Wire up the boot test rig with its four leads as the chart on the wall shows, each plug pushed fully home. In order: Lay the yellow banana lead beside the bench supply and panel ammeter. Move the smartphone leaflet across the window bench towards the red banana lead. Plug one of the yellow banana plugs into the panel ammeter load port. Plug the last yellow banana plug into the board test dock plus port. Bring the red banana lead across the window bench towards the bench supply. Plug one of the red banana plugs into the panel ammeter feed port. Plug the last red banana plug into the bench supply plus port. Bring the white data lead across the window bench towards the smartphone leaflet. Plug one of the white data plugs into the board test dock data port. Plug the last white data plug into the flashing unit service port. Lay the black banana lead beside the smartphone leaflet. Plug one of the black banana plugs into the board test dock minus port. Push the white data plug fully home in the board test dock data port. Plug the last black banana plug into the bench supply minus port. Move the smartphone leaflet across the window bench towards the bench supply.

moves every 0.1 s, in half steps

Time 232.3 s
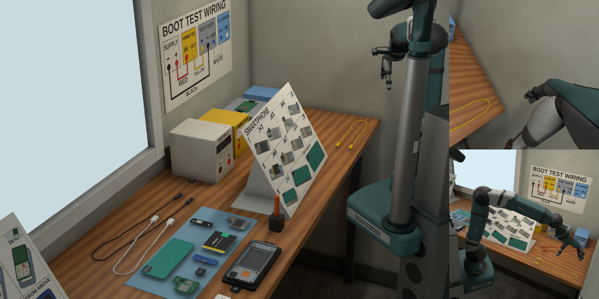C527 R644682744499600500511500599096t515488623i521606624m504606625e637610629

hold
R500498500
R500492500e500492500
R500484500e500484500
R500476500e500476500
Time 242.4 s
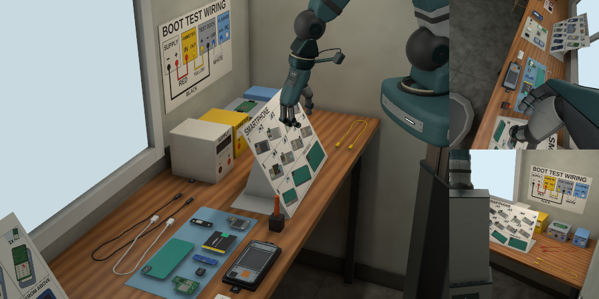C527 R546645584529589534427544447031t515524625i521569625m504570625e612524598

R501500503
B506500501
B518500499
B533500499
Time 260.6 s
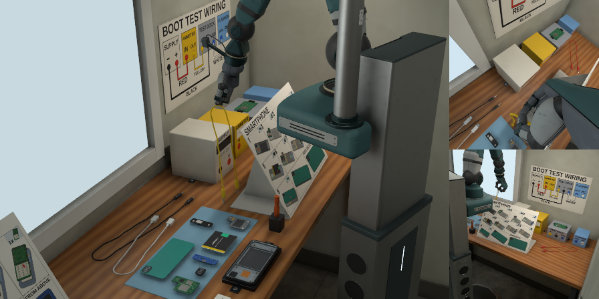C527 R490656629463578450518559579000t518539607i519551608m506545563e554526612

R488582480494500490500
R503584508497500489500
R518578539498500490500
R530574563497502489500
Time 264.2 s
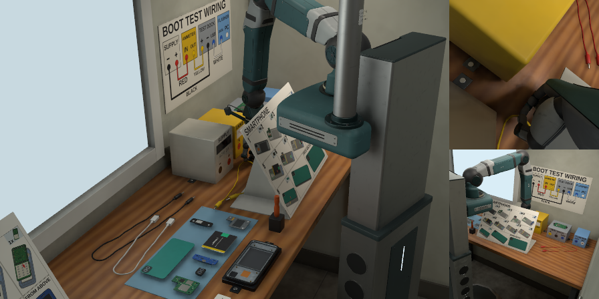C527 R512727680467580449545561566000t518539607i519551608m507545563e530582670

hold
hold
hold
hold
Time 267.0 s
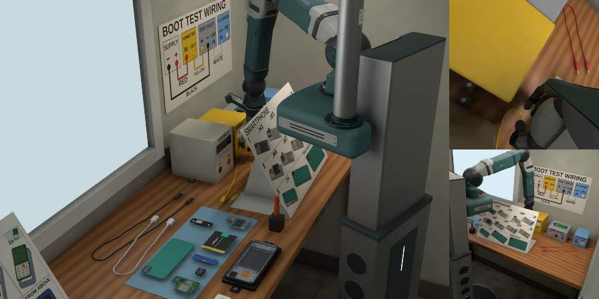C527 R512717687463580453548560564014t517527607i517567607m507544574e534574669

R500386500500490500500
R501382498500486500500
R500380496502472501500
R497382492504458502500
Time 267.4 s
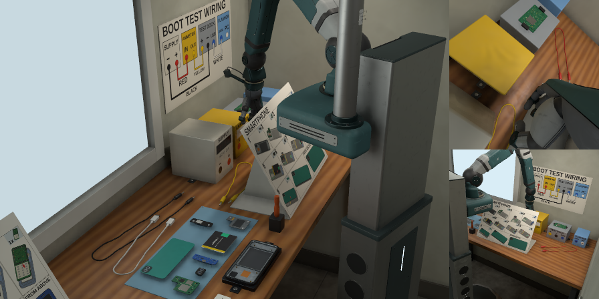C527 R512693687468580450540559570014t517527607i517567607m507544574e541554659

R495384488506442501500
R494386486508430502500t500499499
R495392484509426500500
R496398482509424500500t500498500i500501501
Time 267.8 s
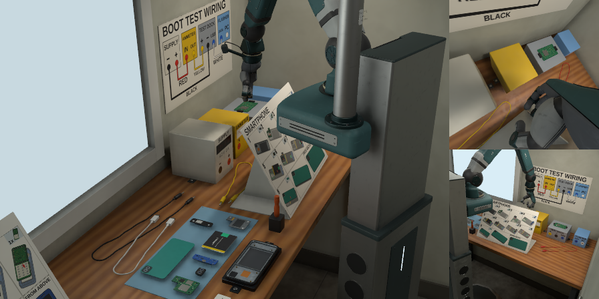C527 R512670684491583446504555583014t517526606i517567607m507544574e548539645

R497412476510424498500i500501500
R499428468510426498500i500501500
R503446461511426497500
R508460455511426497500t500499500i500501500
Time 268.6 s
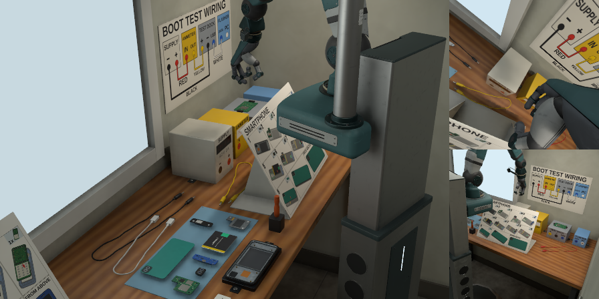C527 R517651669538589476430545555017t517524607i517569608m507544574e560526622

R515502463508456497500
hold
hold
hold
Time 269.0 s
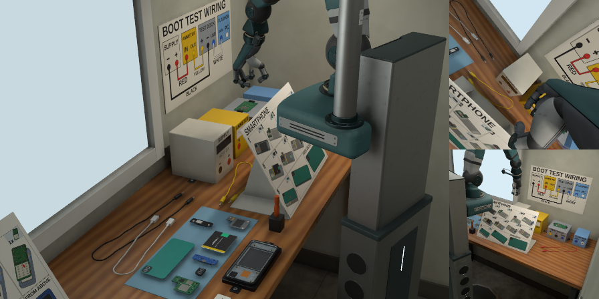C527 R520652664543590492418543538017t517524607i517570608m507544574e562525618

hold
hold
Rt500499501i500502502m500500501
R500500500t500494509i499509511m499501512
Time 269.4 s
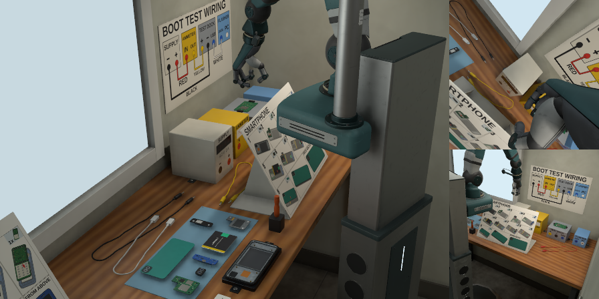C527 R520652664543590491418543538018t517524607i517570608m507544574e562525618

Rt502482516i501522517m498514535
Rt499471515i503528513m498537546
Rt500472508i504522506m499557537
Rt498481501i504511501m500542517
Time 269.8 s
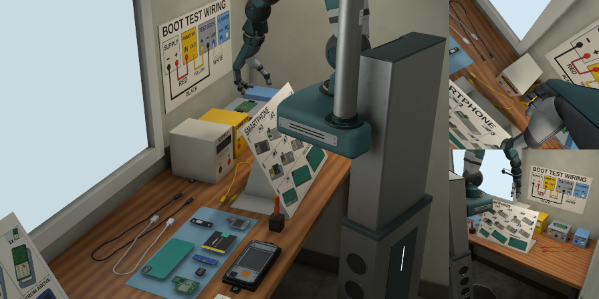C527 R520652663543590491418543538065t518501624i518597625m504566617e562525618

Rt498492499i502505500m500525502
Rt498497499i501503499m500512499
hold
R501502498t499505501i500494501m500493500
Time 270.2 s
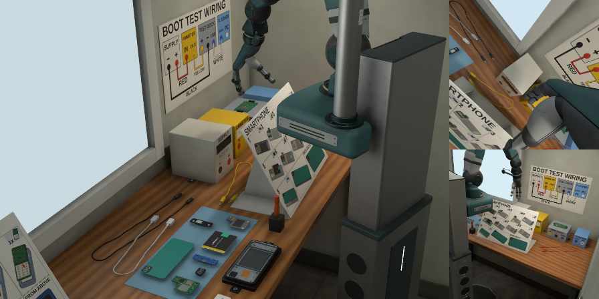C527 R520652663543590491418543538096t516488623i521605624m504605626e562525618

R507514495497500496500t499516501i500484501m500489500
R515526492496500495500m500489500
R518532491496498495500t500512500i500489500m500489500
R515528492497498496500t500511500i500489500m500488500
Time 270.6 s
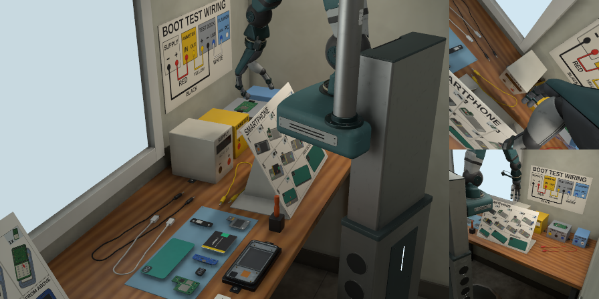C527 R522655662545589489419546537074t515503625i521590625m504593626e560526621

R509518496t500513500i500488500m500488500
R504506497498500499500t500512500i500489500m500488500
Rt500510500i500489500m500488500
Rt500509500i500495500m500494500
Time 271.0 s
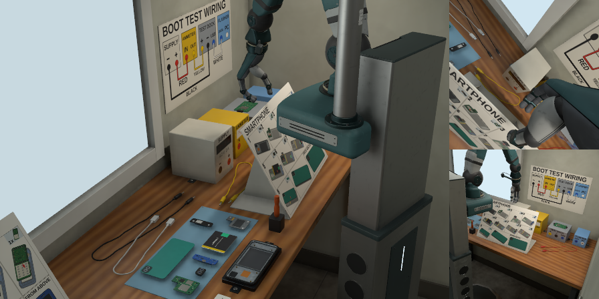C527 R524658661547588488420548536043t515518625i521575626m504576626e559527622

Rt500502500i500495500m500494500
Rt500503500
R502502501t500503499i500496499m500497499
R508520497498504499500t500502500i500499500m500499500
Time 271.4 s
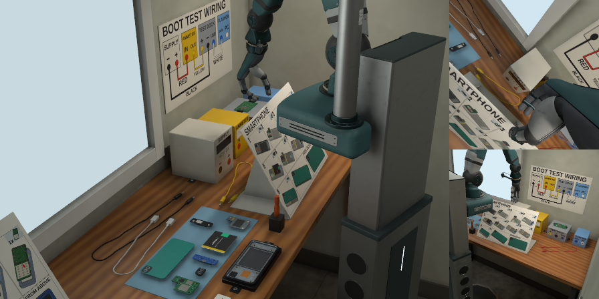C527 R524658661547588488420548536033t515523624i521570625m504570625e559527622

R515542492495506497500
R523556487494506494500
R527558487494504494500
R527552487494502494500
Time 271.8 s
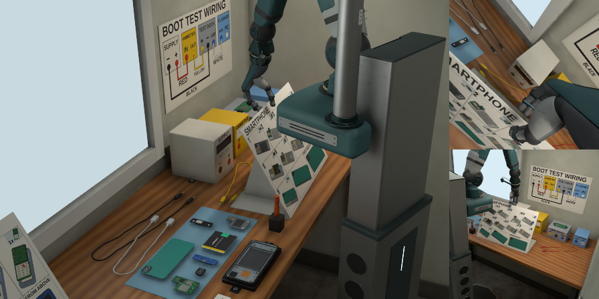C527 R527667659549586484422551537032t515523625i521570626m504570626e553530629

R523546490494502494500
R514530494
R505512498
hold
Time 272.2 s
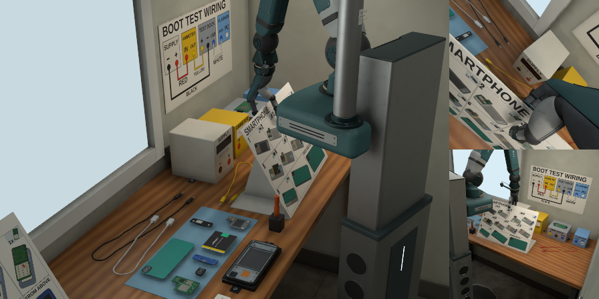C527 R531675658551584480424555536032t515523625i521570626m504570626e550533635

Rt500505500i500495500m500495500
Ri500494500m500494500
Rt500505500i500494500m500494500
Rt500505500i500494500m500494500
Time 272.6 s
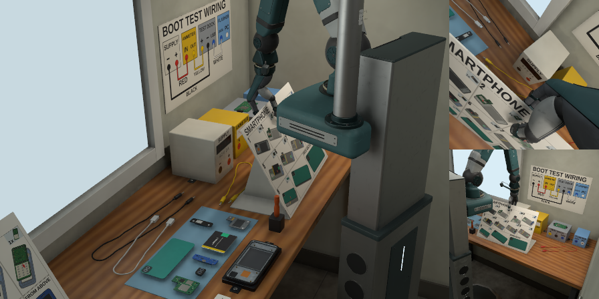C527 R531675657551584480424555536022t515528625i521564626m505565626e550533635

Rt500505500i500494500m500494500
Rt500505500i500494500m500494500
Rt500505500i500494500m500494500
Rt500505500i500494500m500494500
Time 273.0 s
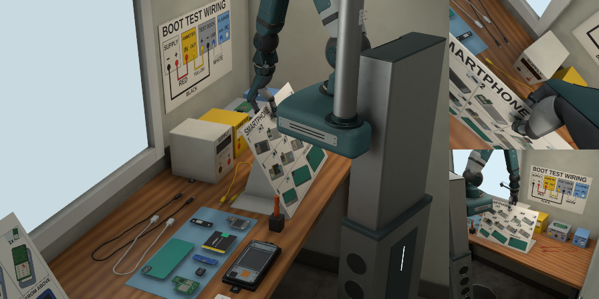C527 R531675657551584480424554536009t515534625i521557626m505557626e550533635

Rt500505500i500493500m500494500
Rt500505499m500495499
Ri500497499m500499499
Rt501514494i499491495m500497497
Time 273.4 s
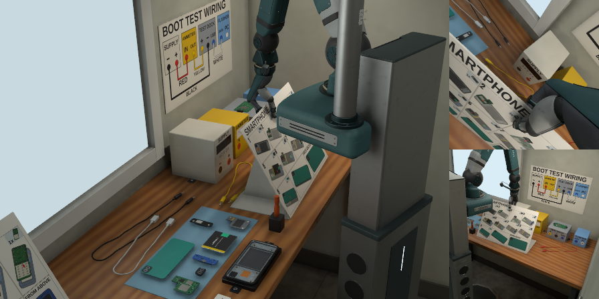C527 R531674657551584480424554536001t515537625i521552626m505552626e550533635

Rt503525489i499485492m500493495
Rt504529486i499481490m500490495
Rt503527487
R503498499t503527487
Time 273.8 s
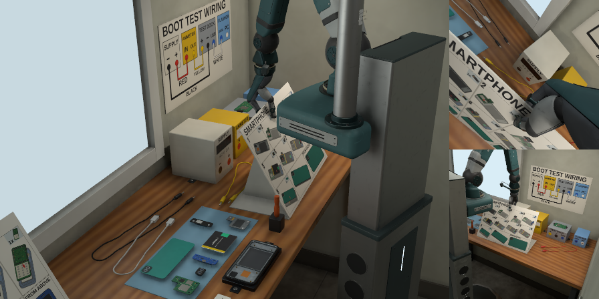C527 R531675657551584480424554536000t515539623i520551625m504552625e550533635

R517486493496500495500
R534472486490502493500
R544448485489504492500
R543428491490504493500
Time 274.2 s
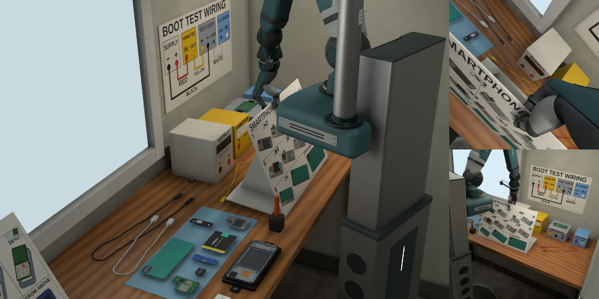C527 R537669655554581476427559534000t515539624i520551625m503551625e555530631

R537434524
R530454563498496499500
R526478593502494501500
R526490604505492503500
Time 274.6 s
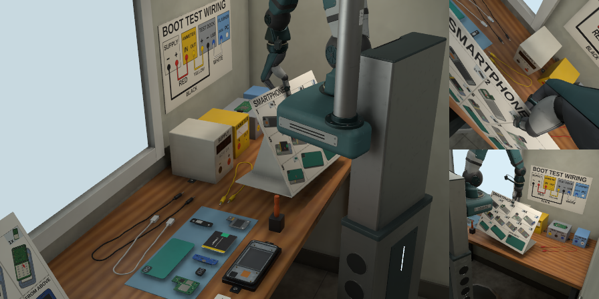C527 R544659665555580476427560533000t516539624i520551625m503551624e562527628

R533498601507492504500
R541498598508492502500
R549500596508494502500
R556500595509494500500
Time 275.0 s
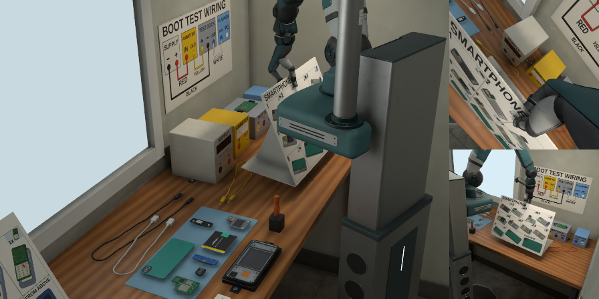C527 R552659685555582482425557532000t516539624i520551625m503550624e564530637

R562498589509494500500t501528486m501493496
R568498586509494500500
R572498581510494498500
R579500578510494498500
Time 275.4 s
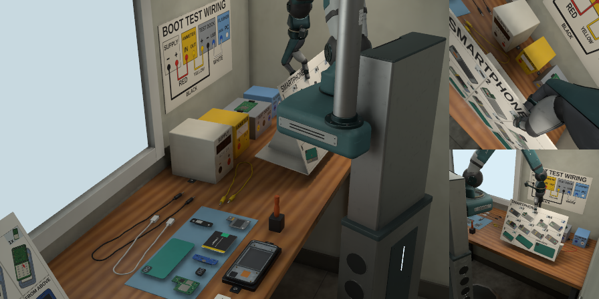C527 R565659703555583489424556533000t516539624i520551625m503550624e569534644

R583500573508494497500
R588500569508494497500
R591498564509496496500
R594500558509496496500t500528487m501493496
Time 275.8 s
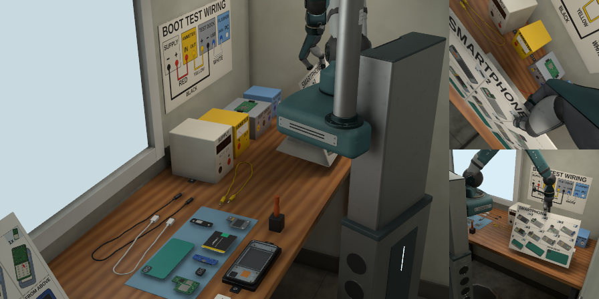C527 R581659717557582495424555533000t516539624i520551625m503551624e576537651

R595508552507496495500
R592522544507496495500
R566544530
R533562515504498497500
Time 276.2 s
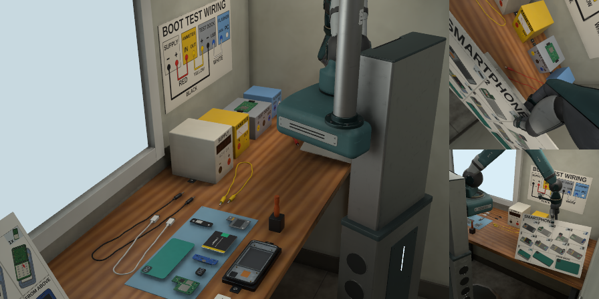C527 R598664726560580499425556534000t515539624i520551625m504551624e582543657

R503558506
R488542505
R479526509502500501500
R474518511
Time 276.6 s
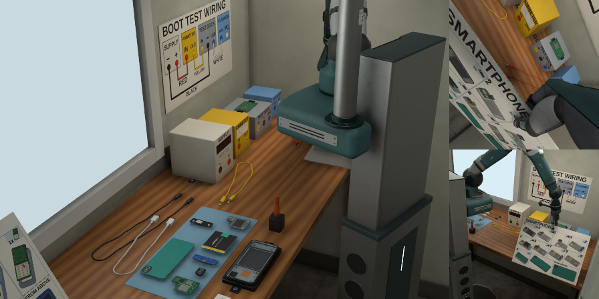C527 R597672727560580500424556534000t515539624i520551625m503552625e582548663

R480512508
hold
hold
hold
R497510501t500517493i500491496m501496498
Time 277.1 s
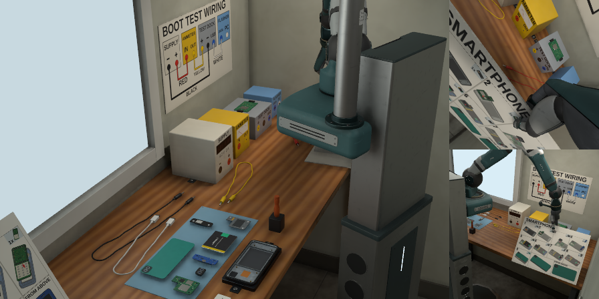C527 R595673728559581500424555534000t514538624i520549624m504550624e581548664

Rt500502500i500499500m500499500
Rt500499500i500502500m500502500
Rt500498499i500505500m499505500
Rt501494499i500512501m499512501
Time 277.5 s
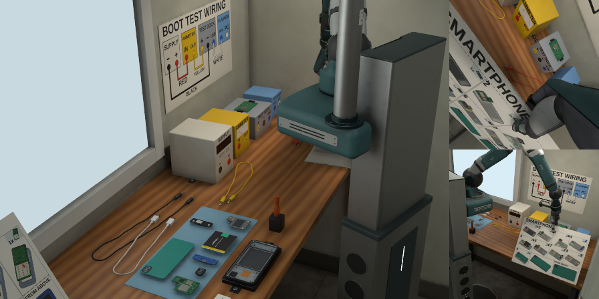C527 R594674728559581500424556534004t514532625i520551624m504552624e581549664

Rt501494499i500513501m500512501
R500500500t501495499i501510501m501509501
Rt501498500
Rt500501500
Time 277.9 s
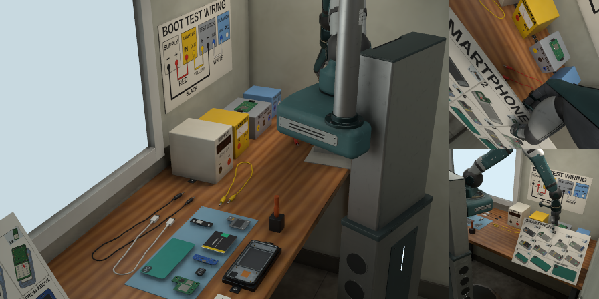C527 R594675728559581500424556534022t515527624i520563625m504563625e581549664

Ri501501500m500501500
R496492503i501502500m500502500
R488474505500498500500
R479456509500496500500t500499500i500502500m500502500
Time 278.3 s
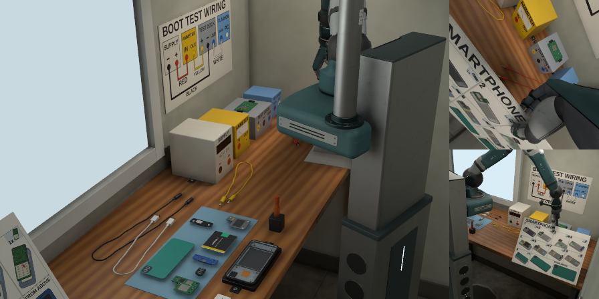C527 R593671729559581501424556533023t515528624i521566625m504566625e581548663

R472442510500494500500
R470440509500492500500i500501500m500501500
R470440509500492500500i500501500m500501500
R477452508
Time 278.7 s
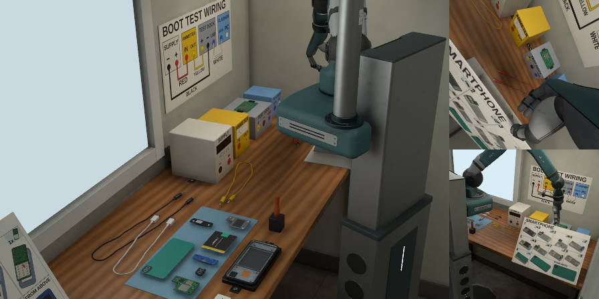C527 R588661731559580504422556530025t515527624i521567625m504567625e578543658

R487474507
R496494503
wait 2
Rt501498501i500502501
Rt500491502i499510502m500492495
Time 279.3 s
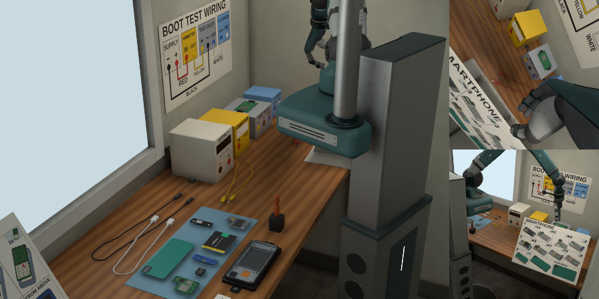C527 R586657732559581504422555529025t515527624i521567625m504567625e577542657

Rt500479502i497524502m501479478
Rt500470500i495531499m502477462
Rt501472498i495527496m502486459
Rt501480496m501496475
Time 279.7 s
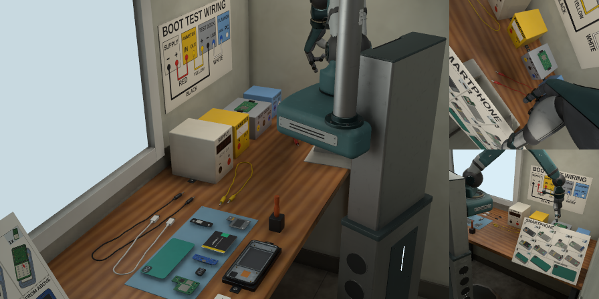C527 R586657732559581504422555529059t515498626i517600626m506543588e577542657

Rt500490497m500499489
Rm500500495
Rm500501496
Rm500501498
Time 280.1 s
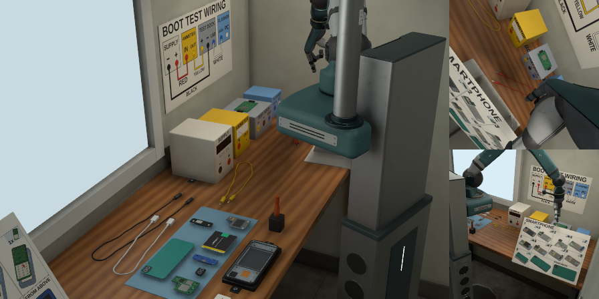C527 R586657732559581504422555529070t515488623i515602625m506543575e577542657

R493504492500502500500t500515501i500490500
R478516473504506502500t500517499i500488500
R459528453506512506500t500516496i500489499
R441538435508516506500t500512489i500489488
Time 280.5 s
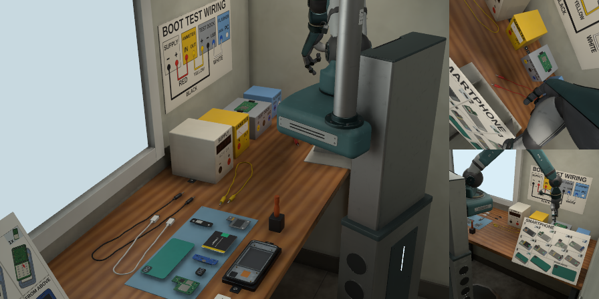C527 R582660727558581503423554534048t515504622i515590625m506543574e576540655

R429544429509518509500t501512485i501488483
R421548427508518511500t501512488i501490485
R418548425505516512500t501513492i501491492
R418550425505516512500i501490498
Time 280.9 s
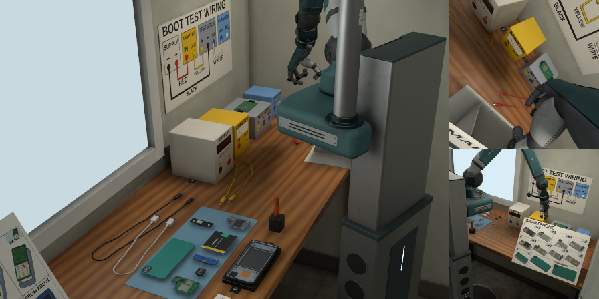C527 R567670712552585501424546546025t517519608i516576608m506543574e570538652

R421550422504516514500
R424552417504516514500t500503500
R428552414503516515500t500500501i500499500
R429552411503516515500t500501499i501494498m500500498
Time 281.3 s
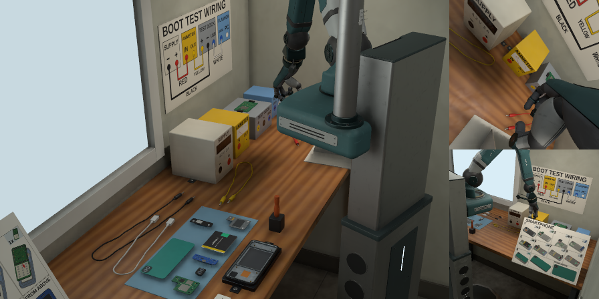C527 R552681696544590498426537556015t517525607i517568608m506543574e562540652

R429550413501514516500t500502500i500497500m500500499
R422550416501510516500t500501499i500498499
R418548420501506516500t501508498i501493498m500500499
R412546422500502518500t500501500i500499500m500500501
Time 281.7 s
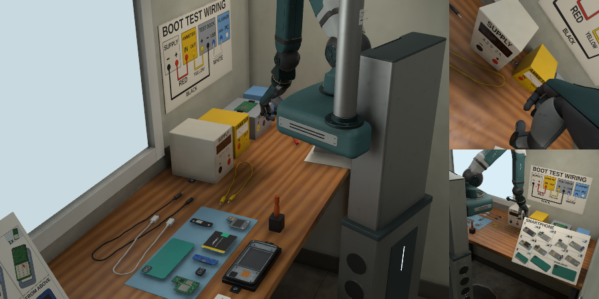C527 R539690681534594496427530562012t517527606i518565607m506543573e549546654

R411544424498500517500t501505499i501495499m500500499
R414544418496500516500t500498502i499504502m500500502
R420544412495500518500t500498501
R424546408493500517500
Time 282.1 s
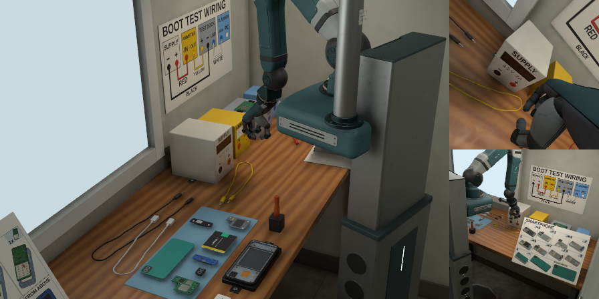C527 R521700663522597494424521562009t517530606i518564607m506543574e532554653

R433546404492498519500
R442548399493498521500
R456548400496498525500
R471546405497498528500
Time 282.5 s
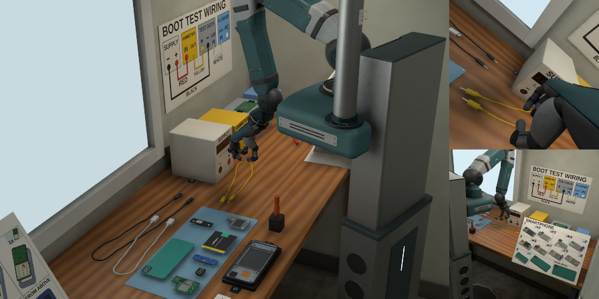C527 R509710644508599490421513560011t517528606i517565608m506543575e514568645

R485542417498498529500
R493538433499496527500
R497528453500496521500
R499514477
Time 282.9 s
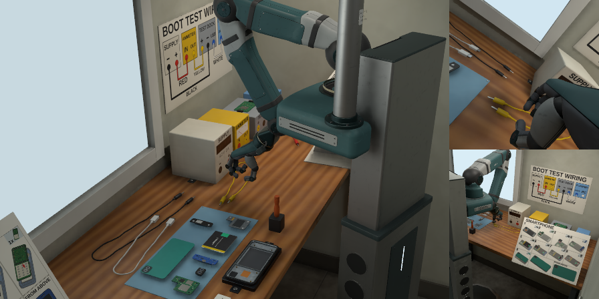C527 R507717630492599490419499558011t517528606i517565608m506543575e502586639

hold
hold
hold
R488518498500498500500
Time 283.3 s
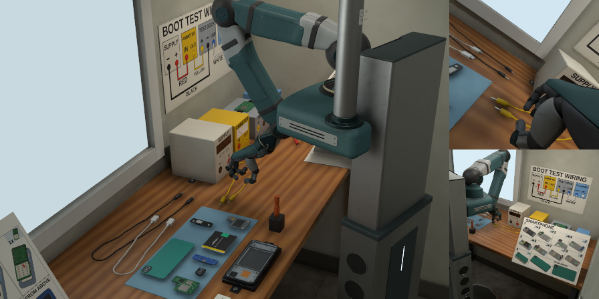C527 R506718629490599490419498558011t517528606i517565608m506543575e501587638

R477538497500496500500
R471548498500496500500
R472548497500496500500
R481544497
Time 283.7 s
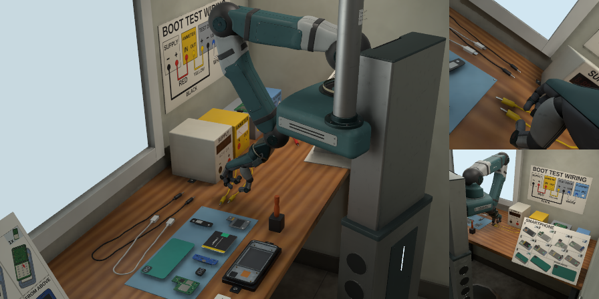C527 R501726629490599489417498556011t517528606i517565608m506543575e499595636

R492538498500498500500
R497530501
R499524502t501505500i501495500
R500514500
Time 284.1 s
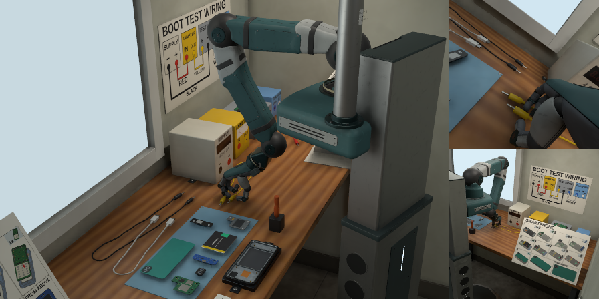C527 R500733629491599489417498555010t517529606i518565608m506543575e498601636

R500506500t500504500i500495500
Rt500502500i501495500
Ri501495500
Rt500502501i501495500
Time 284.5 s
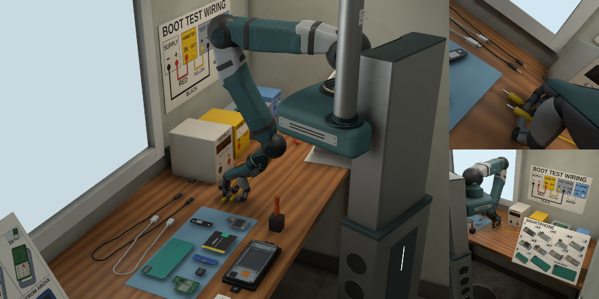C527 R500733629490599489417498555003t518533606i519559608m506543575e498601636

Rt500503501i500495500
Rt500501501i499500500
Rt500501499i500497498m500500499
Rt500502499i501496498m500500497
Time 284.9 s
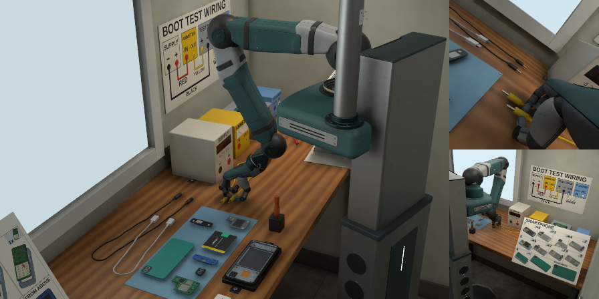C527 R500733629490599489417498555001t518534606i518558608m506543574e498601636

R503504499497502501500
R503504499490516506500m500500497
R503504499482528513500m500500497
R503504499477536517500
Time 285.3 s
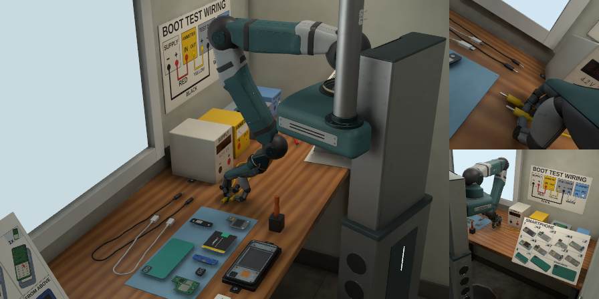C527 R500733628484598484422498563001t517534606i519557608m506543571e498603636

R504506500477536522500m500500497
R504506500478536525500
R503506499477534526500
R503506499478532529500t500502500m500501498
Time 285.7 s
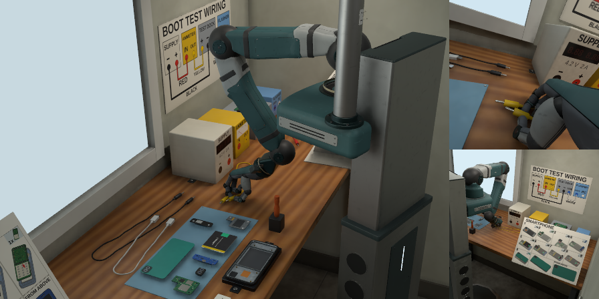C527 R499733628467591476438498579000t517535605i519557608m506543568e498611637

R503506499479532532500
R502506501480530534500
R502506501481526535500
R502506501490516524500
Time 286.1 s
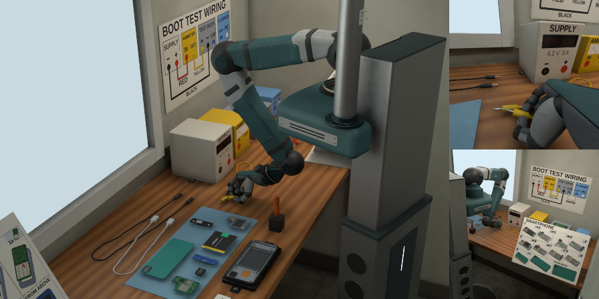C527 R499733628439575473458499591001t517535605i519557608m506544566e500622637

hold
R502506501499502502500
hold
hold
